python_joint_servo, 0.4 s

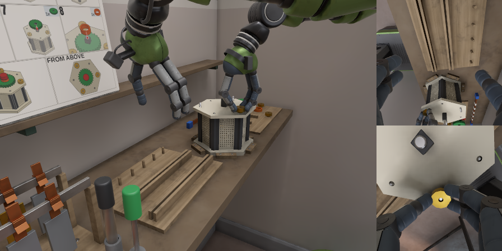R joints -47 9 78 7 -49 169, 417 152 140, -2 -2 -100, -57 -82 3, 15, tips 0 -17 145, 12 15 146, -12 17 146. L joints 36 4 94 35 -76 138, 475 402 202, -3 -21 -98, 99 -14 0, 99, tips 0 59 146, 12 -58 147, -12 -57 147. Torso joints 842. Base. Camera 134 777 351, 55 -75 -36, -81 -58 -3
right.servo_j([-0.817, 0.158, 1.365, 0.120, -0.861, 2.952])
right.gripper.move(0.015)
right.move_thumb(0.000, -0.017, 0.145)
right.move_index(0.012, 0.015, 0.146)
right.move_middle(-0.012, 0.017, 0.146)
left.servo_j([0.623, 0.064, 1.644, 0.619, -1.321, 2.415])
left.gripper.move(0.099)
left.move_thumb(0.000, 0.059, 0.146)
left.move_index(0.012, -0.058, 0.147)
left.move_middle(-0.012, -0.057, 0.147)
torso.move(0.842)
base.move(0.000, 0.000, 0.000)

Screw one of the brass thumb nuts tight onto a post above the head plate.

right.servo_j([-0.757, 0.197, 1.318, 0.487, -1.026, 2.293])
right.gripper.move(0.024)
right.move_thumb(0.000, -0.020, 0.144)
right.move_index(0.012, 0.019, 0.146)
right.move_middle(-0.012, 0.021, 0.146)
left.servo_j([0.623, 0.064, 1.642, 0.619, -1.321, 2.415])
left.gripper.move(0.100)
left.move_middle(-0.012, -0.058, 0.147)
